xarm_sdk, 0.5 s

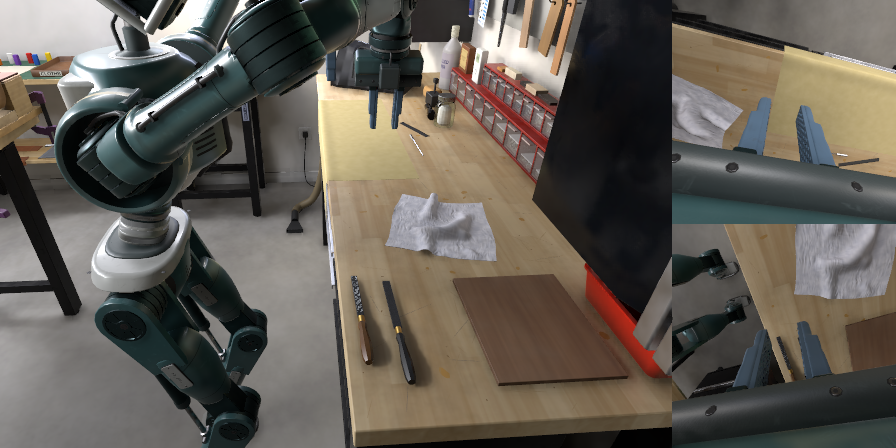R 457 -62 278, 0 10 -99, 100 -8 0, 28. L 377 241 286, 0 0 -100, 0 100 0, 28. Base. Camera 318 -839 564, 5 84 -55, 100 -7 0
right.set_servo_cartesian([457.2, -61.5, 278.1, -179.7, -6.0, 85.4])
right.set_gripper_position(219)
left.set_servo_cartesian([377.3, 240.9, 286.4, -179.9, 0.0, -179.9])
left.set_gripper_position(214)
base.move(0.0, 0.0, 0.0)

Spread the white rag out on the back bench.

right.set_servo_cartesian([476.0, -50.1, 278.7, -180.0, -6.8, 71.7])
left.set_servo_cartesian([377.5, 240.9, 286.5, -179.9, -0.1, -179.9])
base.move(-0.1, -0.1, 0.0)
